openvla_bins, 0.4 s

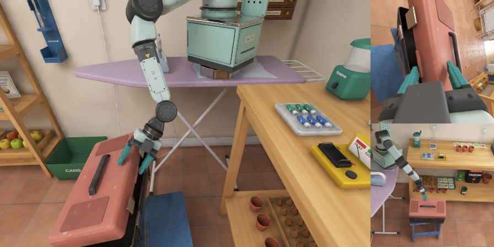R -186 144 655, -54 84 6, -78 -48 -40, 70. Camera 1224, 0 -81 -59

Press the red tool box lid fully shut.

144 157 151 125 99 167 190
